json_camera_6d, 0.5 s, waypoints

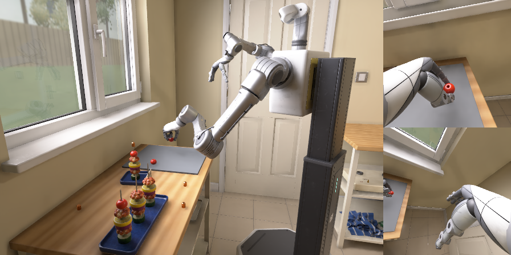R 166 -298 1542, 1 97 25, -73 -17 67, 104, tips 9 -10 133, 25 112 135, 7 113 135, -11 113 131. L -127 69 1498, -1 77 64, 100 -1 3, 14, tips 15 -28 134, 17 -69 135, 7 -47 73, -11 -44 64. Base. Camera 536, -1 -97 -26
{"right": {"position": [0.166, -0.298, 1.542], "rotation": [-0.686, 0.190, -0.702, -0.727, -0.169, 0.665], "gripper": 0.104, "thumb": [0.009, -0.010, 0.133], "index": [0.025, 0.112, 0.135], "middle": [0.007, 0.113, 0.135], "ring": [-0.011, 0.113, 0.131]}, "left": {"position": [-0.127, 0.069, 1.498], "rotation": [-0.032, -0.642, 0.766, 0.999, -0.011, 0.033], "gripper": 0.014, "thumb": [0.015, -0.028, 0.134], "index": [0.017, -0.069, 0.135], "middle": [0.007, -0.047, 0.073], "ring": [-0.011, -0.044, 0.064]}, "base": [0.000, 0.000, 0.000]}

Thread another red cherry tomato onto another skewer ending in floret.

{"right": {"position": [0.165, -0.298, 1.541], "rotation": [-0.686, 0.191, -0.702, -0.727, -0.169, 0.665], "gripper": 0.104, "thumb": [0.009, -0.010, 0.133], "index": [0.025, 0.112, 0.135], "middle": [0.007, 0.113, 0.135], "ring": [-0.011, 0.113, 0.131]}, "left": {"position": [-0.131, 0.056, 1.365], "rotation": [-0.136, -0.634, 0.761, 0.989, -0.044, 0.141], "gripper": 0.000, "thumb": [0.016, -0.038, 0.131], "index": [0.018, -0.058, 0.132], "middle": [0.007, -0.049, 0.068], "ring": [-0.011, -0.046, 0.061]}, "base": [0.000, 0.000, 0.000]}
